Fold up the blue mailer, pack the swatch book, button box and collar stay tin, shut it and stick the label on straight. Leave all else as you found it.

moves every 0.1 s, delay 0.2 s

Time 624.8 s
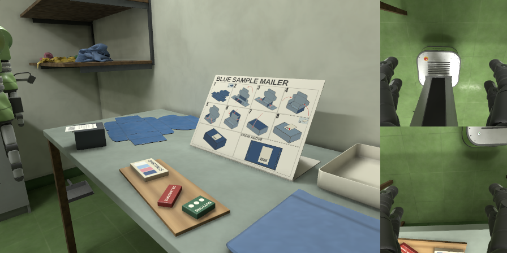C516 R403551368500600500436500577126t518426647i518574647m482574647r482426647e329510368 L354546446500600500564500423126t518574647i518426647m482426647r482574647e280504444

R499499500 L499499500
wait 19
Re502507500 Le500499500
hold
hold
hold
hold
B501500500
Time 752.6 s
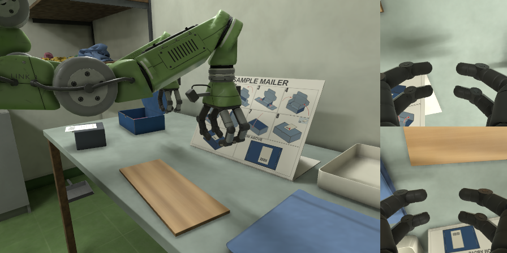C516 R517551396500600500450500586040t519472630i518528631m482528631r482472631e453511358 L477553491500600500458500591030t518523631i518477631m482477630r482522630e415515453

hold
hold
hold
B500502500
B500508501
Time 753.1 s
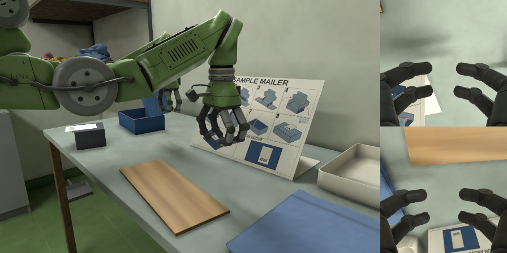C516 R517551396500600500450500586040t519472630i518528631m482528631r482472631e453511359 L477553492500600500458500591030t518523631i518477631m482477630r482522630e416515453

B501516503
B501524504
B501531505
B501539506
B502545507
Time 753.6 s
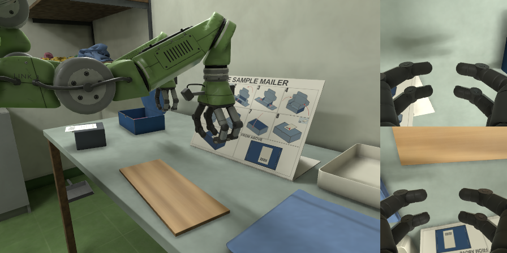C516 R513551403500600500449500586040t519472630i518528631m482528631r482472631e450511365 L473552499500600500457500590030t518523631i518477631m482477630r482522630e412515459

R498499500 B502551508
B502556509
B502559509
B502562510
B502564510
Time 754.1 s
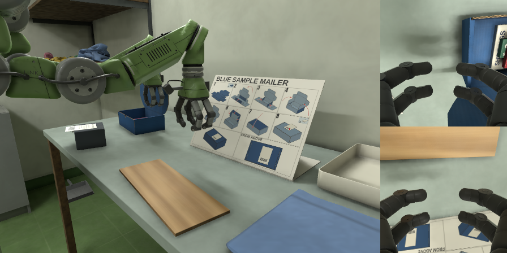C516 R499551431500600500446500584040t519472630i518528631m482528631r482472631e438511389 L456553526500600500454500589030t518523631i518477631m482477630r482522630e397515482

B503565510
B503564510
B502563510
B502560509
B502557509
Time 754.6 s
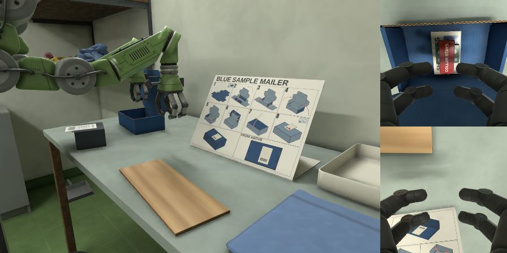C516 R478551470500600500443500582040t519472630i518528631m482528631r482472631e417511428 L430553563500600499451500587030t518523631i518477631m482477630r482522630e372515519

B501552508
B501546507
B502540506
L501499497 B502534506
B501526504
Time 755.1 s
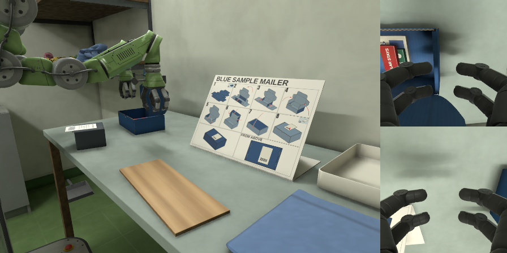C516 R462551495500600500441500580040t519472630i518528631m482528631r482472631e404511449 L412553586500600499448501586030t518523631i518477631m482477630r482522630e357515538

B500518503
B500510502
hold
hold
hold
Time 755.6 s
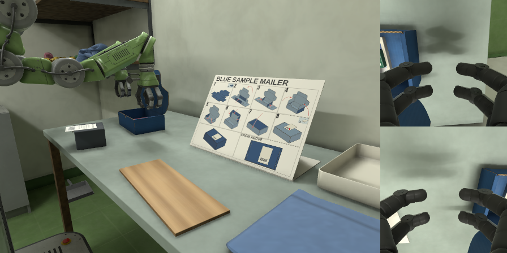C516 R456551505500600500440500580040t519472630i518528631m482528631r482472631e397511460 L405553596500600499447501585030t518523631i518477631m482477630r482522630e349515549

hold
hold
hold
hold
hold
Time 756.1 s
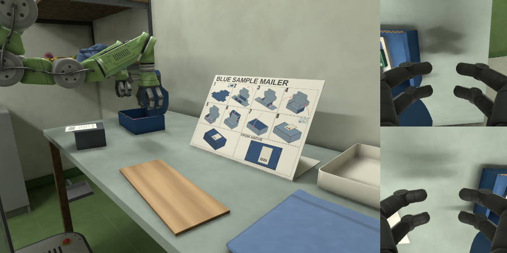C516 R456551505500600500440500580040t519472630i518528631m482528631r482472631e397511460 L405553595500600500447500585030t518523631i518477631m482477630r482522630e349515549

hold
R498493511500493500500t500505500i500495500m500495500r500505500 L504490493500511500500
R496486524500484500500t500504500i500497499m500496499r500503499 L509480487500523500500
R495481534500478500500i500498500m500498500r500502500 L512475486500529500500
R496478537500474500500t500499500i500499499m500498499r500501499 L514474488500532500500
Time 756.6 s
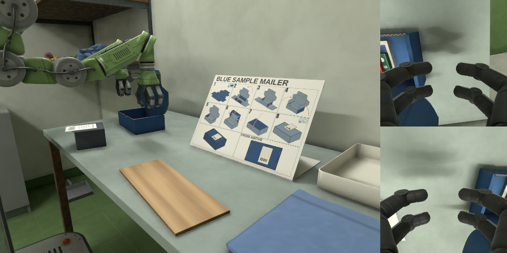C516 R456549508500600500434500575036t519474630i518526631m482526631r482474631e398510461 L407550594500600500457500590030t518523631i518477631m482477630r482522630e349514549

R504475534501469500500t500501499i500495498m500495498r500505498 L517474496500533500500
R514476526501466500500t500499500i500499500m500499500r500500501 L520476505500533500500
R522476519501465500500t500502499i500496499m500496499r500503499 L522477512500534499500
R526478514501465500500t500501501i500501501m500501501r500500501 L522479515500533499500
R523483513501465499500t500502500i500498500m500497500r500503500 L521484512500533499500
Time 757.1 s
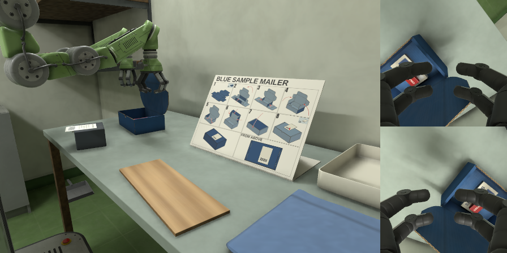C516 R458537526499600500404500528031t519475630i518522630m482522630r482477630e405502474 L416537592499600500518500598030t518523631i518477631m482477630r482522630e355500550

R518489513501466499500t500501501i500501501m500501501r500500501 L520489507500533499500e516476508
R514493514501466499500i500501501r500499501 L518493504501533499500e515482506
R511495513501469499500e509500508 L516496502501530499500e515493505
R505498507501481499500e506499506 L510499500500518499500e510501504
Rm500501500
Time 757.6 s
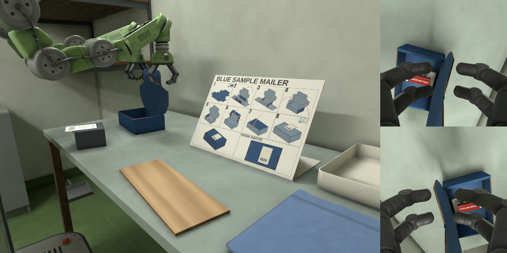C516 R469531535499600500407499463029t519477631i518522630m482522631r482478631e416496484 L428531598499600500572501569030t518523631i518477631m482477630r482522630e365486556

hold
hold
L498499499501500500500
hold
R500504501500498500500 L500505499500502500500
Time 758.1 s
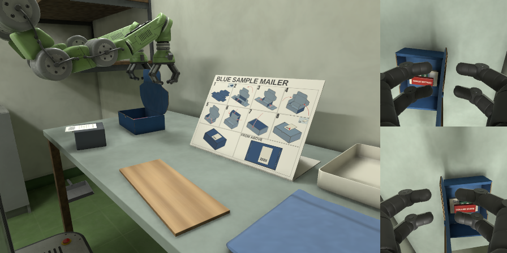C516 R470530536500600501412500453029t519477631i518523631m482523631r482477631e418495485 L430530598500600500579500561030t518523631i518477631m482477630r482522630e367486557

R499513503500493500500 L502513498500506499500
R498519504500492499500e499512503 L502519497500507499500
R498522503500495499500e498512501 L500522497500504500500e501507500
R498521501e499511500 L499521498
R498518500e499508499 L500517498
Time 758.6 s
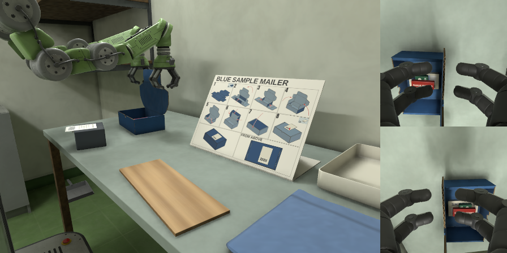C516 R470537537500600500416500446029t519477631i518523631m482523631r482477631e417498486 L431537598500600500583500555030t518523631i518477631m482477630r482522630e367490556

R498512500 L500512498
R499504500 L499505499
hold
hold
Rt500505500i500495500m500495500r500505500 Lt500494500i500505500m500505500r500495500
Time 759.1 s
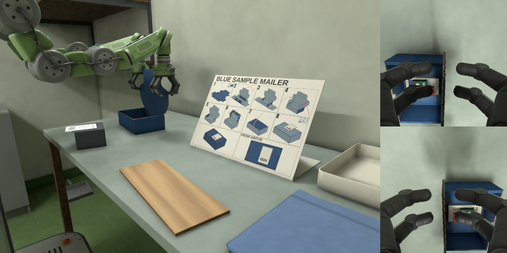C516 R470544538501600500416501446029t519477631i518523631m482523631r482477631e416502485 L431544597500600500584500555030t518523631i518477631m482477630r482522630e367493555

hold
Ri500495500m500495500r500505500 Li500505500
Rt500503500i500495500m500495500r500505500 Lt500497500i500505500m500505500r500495500
Ri500495500m500495500r500505500 Li500505500m500505500r500495500
Rt500502500i500495500m500495500r500505500 Lt500498500i500505500
Rt500503500i500495500m500495500r500505500 Lt500497500i500505500m500505500r500495500
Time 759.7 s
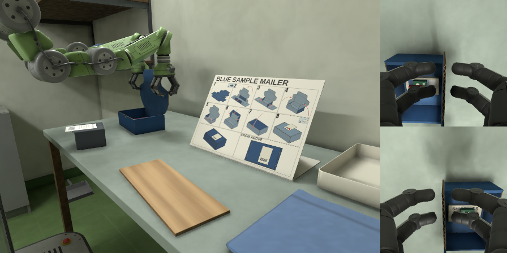C516 R470544538501600500416501446019t519482631i518517631m482518631r482482631e416502485 L431544597500600500584500555018t518517631i518483631m482482630r482517630e367493555

Rt500504500i500495500m500495500r500505500 Lt500496500i500505500m500505500r500495500
Rt500504500i500495500m500495500r500505500 Lt500496500i500505500r500495500
Rt500504500i500495500m500495500r500505500 Lt500496500i500505500m500505500r500495500
Rt500504500i500495500m500495500r500505500 Lt500496500i500505500m500505500r500495500
Rt500504500i500495500m500497500r500505500 Lt500496500i500505500m500505500r500500501
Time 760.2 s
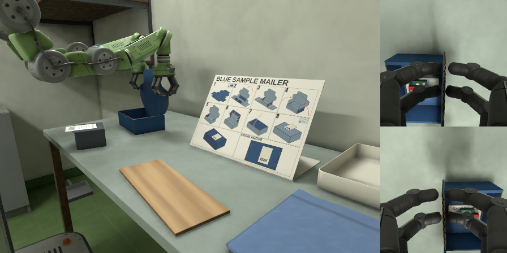C516 R470544538501600500416501446007t519487631i518510631m482510631r482490631e416502485 L431544597500600500584500555006t518512631i518490631m482490630r482510630e367493555

Rt500505499i500500499m500500499r500500499 L499499499500501500500t500496500i500500499m500499500r500501500
Rt500502498i500496497m500495497r500505497 Lt500498498i500505497m500505497r500494497
Rt500507494i500487491m500486491r500514490 L499500499t500492493i500513490m500513491r500485490
Rt500511491i500479485m500479485r500521485 Lt500488490i500521484m500521485r500478484
R498499498500504500500t500513490i500478483m500478483r500523483 L497499498500496500500t500487490i500522483m500521484r500478483
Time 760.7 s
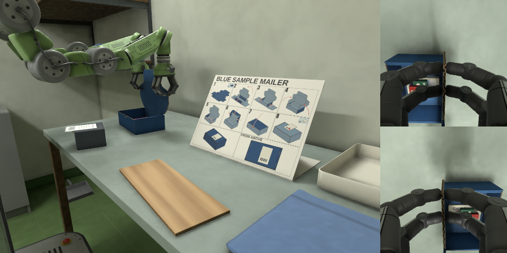C516 R470544538501600500416501446000t519492631i518508631m482508631r482492631e416502485 L431543597500600500584500554000t518508631i518492631m482492631r482509631e367493555

R496498497500512500500m500478484 L496499497500488500500i500522484r500478484
R494499497500517500500 L495499496501483500500t500488491
R493499497500518500500t499512491 L494499496501482500500
R493499497500518500500 L494499496500481500500
R494499498500519500500 L495499496500481500500
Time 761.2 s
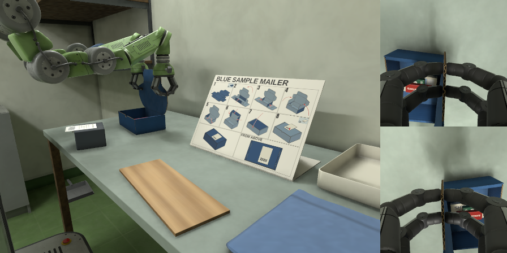C516 R469544537500600500409501459000t519492630i518506630m482507630r482492631e415502484 L430544597500600500575500566000t518508630i518494630m482493630r482508630e366495555

R494499499500519500500 L496499495500482500500
R494499498500518500500 L496499495500482500500
R494499499500518500500 L496500494500481500500
R493499499500519500500 L496499494500481500500
R493499500500519500500 L497499494500482500500
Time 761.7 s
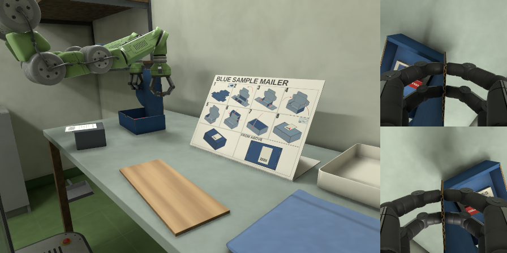C516 R466544537501600501400501492000t518492630i518506630m482507630r482493631e413501482 L428544594500600500548499588000t518508630i518494630m482493630r482508630e364498553

R494499500499519501500 L497499494500482500500
R494499501499519501500 L498499494500481500500
R494499501500518500500 L498500494500481500500
R493500501500518500500 L498500494500481500500
R494499502500519500500 L499499493500481500500
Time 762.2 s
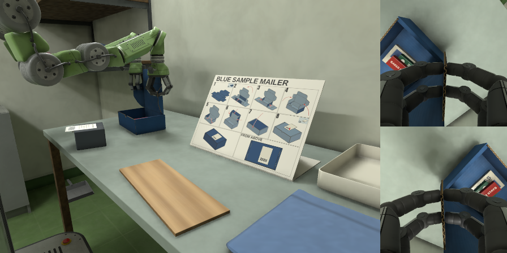C516 R463544537500600500404500528000t518492630i518506630m482507630r482493631e411498482 L427544591500600501514499599000t518508630i518494630m482493630r482508630e363501552

R494499502500519500500 L499499494500482500500
R494499502500518500500 L500499494500482500500
R495499503500518500500 L500499494500481500500
R495499503500519500500e501498502 L500499494500482500500e501497498
R495499503500519500500 L501499494500482500500e502497498
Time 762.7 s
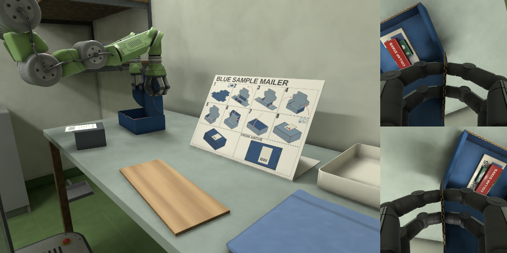C516 R460544538500600501419500559000t518492630i518506630m482507631r482493631e409497481 L427544588500600501479499598000t518508630i518494630m482493630r482508630e363504550

R496499503500518500500 L501499494500481500500e503501499
R496499504500518500500e501500504 L501499494500482499500e502502499
R496499504500518500500e500502504 L501499494500483499500e500500498
R493501501503513496500e501500503 L497502493502487495500e492510493
R488504495507506490500 L491504492506494489500
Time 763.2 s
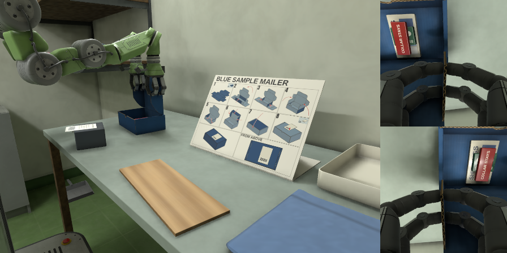C516 R458544540500600500444500583000t518492630i518506630m482507631r482493631e408496482 L428544586500600500447500585000t518508630i518494630m482493630r482508630e364504549

R484507491509501485500 L485507490509498485500
R483508490509500484500 L484509490510500484500
R485509492509500484500 L486510492509500484500
R488511493509500484500 L488512493509500484500
R489512493509500484500t501512492i499478484m499478483r499524482 L488513493510500485500
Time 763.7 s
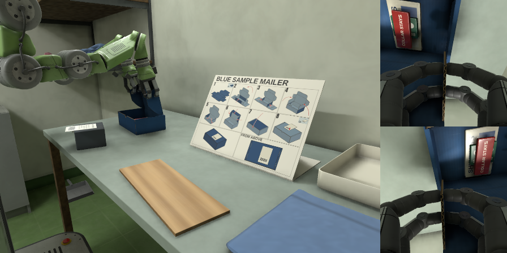C516 R453546538519597513455497589000t518492630i518506630m482507631r482492631e395506471 L424546582519597513437502578000t518508630i518494630m482494630r482508630e351518541

R489513493509500484500 L488514493510500485500
R489514494509500484500 L489515494510500484500
R490515494509500484500 L490516494509500484500
R491515494509500484500 L491517495509500484500
R492516495509500484500 L492518496510500484500
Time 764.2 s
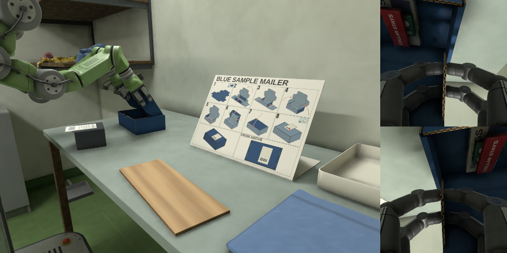C516 R448552535546584530454494588000t519492630i518506630m482506631r482492631e380520453 L419552578546583530439505579000t518508630i518494630m482494630r482508630e329535529

R493517496510500483500 L492519496510500484500
R494517496510500483500 L493519496509500484500
R495513497507500487500 L495515497507500488500
R497506499504500494500 L497509498503500494500
R499502500 Lt500488492r500477483
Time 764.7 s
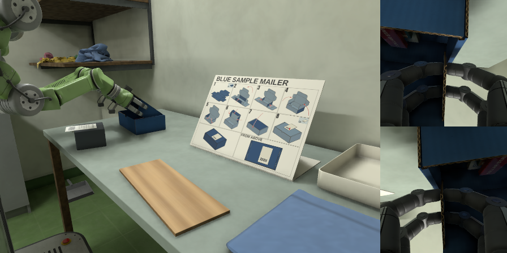C516 R444560533567560544451491587000t519492630i518506630m482506631r482493631e371529435 L416559576567559544441508580000t518508630i518494630m482493630r482508630e307543518

hold
L499502500
L500500500500500500500
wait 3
Lt500493495i500514491m500514491r500485490
Lt500499500i500503499m500503499r500497499
Lt500501500i500499500m500499500r500501500
Lt500502500i500498500m500498500
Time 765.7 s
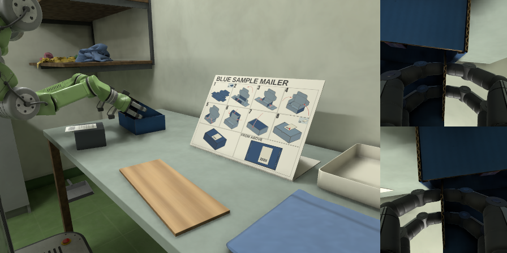C516 R444562533570554546451491586000t519492630i518506630m482506631r482492631e370531433 L416561576571554546441509581000t518508630i518494630m482493630r482508631e303544516

L500500500i500498500m500498500r500502500
Lt500502500i500497500m500497500r500502500
Lt500508501i500491500m500491500r500508500
Lt500511502i500490500m500488500r500509500
Lt500510501m500488500r500507500
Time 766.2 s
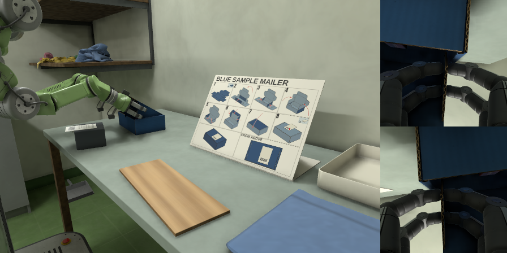C516 R444562533570554546451491586000t519492630i518506630m482506631r482492631e370530433 L416561576571554546441509581003t518511630i518492630m482491630r482510631e303544516

Ri499478483m499478482r499524481 Lt500504499m500491500r500503500
Lt500498499
hold
L495497497t500501500i500495500m500495500r500505500
L485490491t500507500i500492500m500492499r500508500
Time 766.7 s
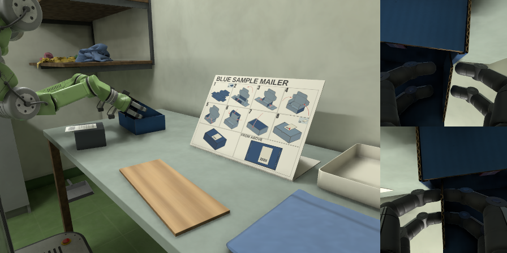C516 R444561533570555546451491586000t519492630i518506630m482506631r482492631e370530433 L416561576571554546441509581023t518521631i518482630m482478630r482518631e303544516

L474484486499500502500m500493500
L464481482498501506500t500504500m500499500
L458481479497502510500m500503501
L456483479496503514500
L460482482495504517500
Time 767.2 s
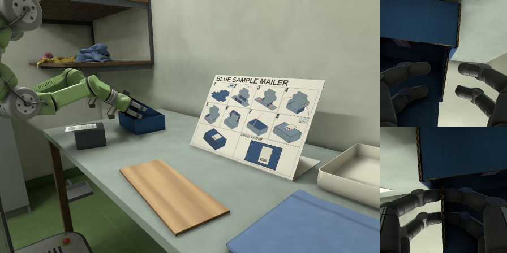C516 R444562533570555546451491586000t519492630i518506630m482506631r482492631e370530433 L406555570569557544441508581035t518526631i518475631m482470630r482525631e295541513

L472477489495503518500m500501500
Re500501500 L490471497494502517500e540493514
L513466506493501514500
L530462513493501512500
L536460516493500512500
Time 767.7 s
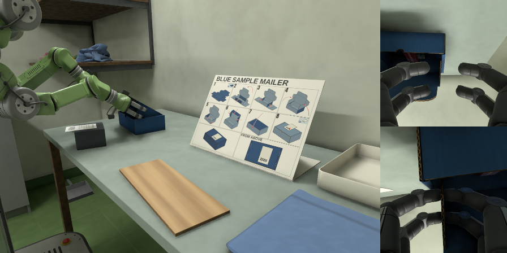C516 R443562533570555546451491586000t519492630i518506630m482506631r482492631e370531433 L388544562552578535445500583036t518526631i518474631m482474631r482526631e296535513

L537469515493500511500
L539492512493500512500
L541514509493500512500
L543526507493500512500
L542532507493500512500
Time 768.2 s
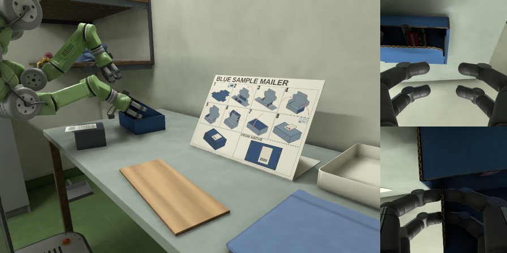C516 R444561533570555546451491586000t519492630i518506630m482506631r482492631e370531433 L407529570533592522445500584036t518526631i518474631m482474631r482526631e331519529

L542534507493500511500
L540534506493500510500
Re500501500 L535533504493500510500e540486514
L525530501494500508500
L510525496496500506500
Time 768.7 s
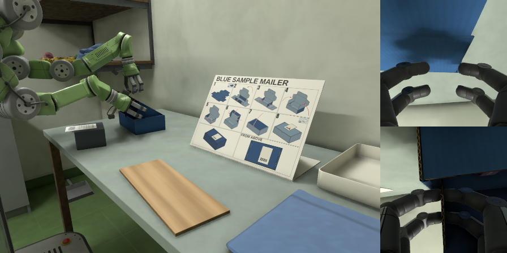C516 R444562533570555546451491587000t519492630i518506630m482506631r482492631e370531433 L429546574510599508445499584036t518526631i518474631m482474631r482526631e357511540

Rt500507496i499486491m499485490r499516490 L500519494498500503500
Rt500501500i500497499m500497499r500503499 L497510496
Rt500499500i500501500m500501500r500499500
Rt500498500i500502500
Ri500502500m500502500r500498500
